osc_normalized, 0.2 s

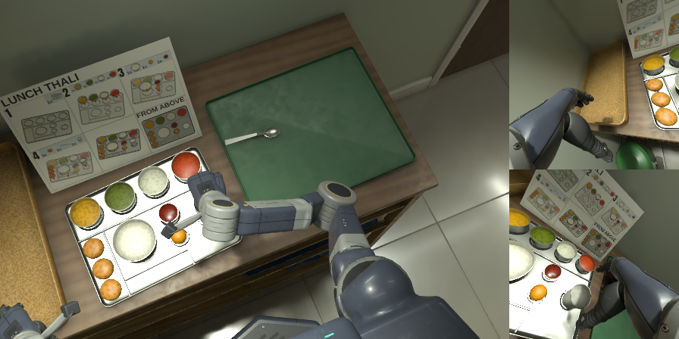R 480 -124 143, 0 -1 -100, 95 -32 0, 72, tips 15 -12 123, 15 105 124, 6 44 74, -10 40 66, -22 39 60. L 469 309 199, 0 0 -100, -97 -24 0, 96, tips 15 12 123, 21 -106 124, 4 -106 125, -13 -107 122, -28 -104 102. Base. Camera 121 19 1369, 26 -22 -94, -64 -77 0

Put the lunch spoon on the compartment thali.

[0.032, -0.062, 0.034, -0.006, 0.005, -0.007, -0.24, 0.000, 0.082, 0.007, 0.000, -0.048, 0.009, 0.000, 0.000, 0.000, 0.000, 0.000, 0.000, 0.000, 0.000, 0.000, 0.000, 0.000, 0.000, 0.000, 0.000, 0.000, -1.00, 0.000, 0.000, 0.000, 0.000, 0.000, 0.000, 0.000, 0.000, 0.000, 0.000, 0.000, 0.000, 0.000, 0.000, 0.000, 0.000, 0.000, 0.000]
